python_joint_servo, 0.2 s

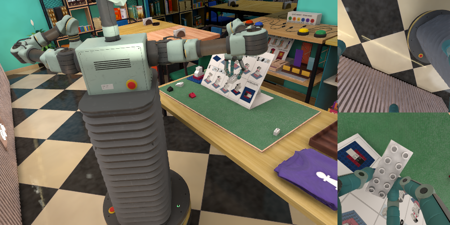R joints 74 114 -75 120 -116 110 103, 189 -545 176, -7 5 -100, 66 75 0, 17, tips 0 -39 146, 4 2 147, -6 2 146. L joints 90 64 -66 131 -126 138 -72, 343 294 252, 0 0 -100, 0 -100 0, 142, tips 0 82 147, 71 -41 147, -71 -41 147. Torso joints 317. Base. Camera -985 -262 702, 85 5 -52, 0 -100 -10
right.servo_j([1.283, 1.994, -1.300, 2.103, -2.026, 1.921, 1.790])
right.gripper.move(0.017)
right.move_thumb(0.000, -0.039, 0.146)
right.move_index(0.004, 0.002, 0.147)
right.move_middle(-0.006, 0.002, 0.146)
left.servo_j([1.577, 1.110, -1.149, 2.293, -2.195, 2.411, -1.259])
left.gripper.move(0.142)
left.move_thumb(0.000, 0.082, 0.147)
left.move_index(0.071, -0.041, 0.147)
left.move_middle(-0.071, -0.041, 0.147)
torso.move(0.317)
base.move(0.000, 0.000, 0.000)

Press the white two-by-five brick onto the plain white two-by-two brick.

right.servo_j([1.330, 1.773, -1.267, 2.152, -2.064, 1.987, 2.183])
right.gripper.move(0.033)
right.move_thumb(0.000, -0.012, 0.137)
right.move_index(-0.028, -0.015, 0.117)
right.move_middle(0.025, -0.015, 0.118)
left.servo_j([1.582, 1.110, -1.148, 2.291, -2.193, 2.415, -1.262])
torso.move(0.316)
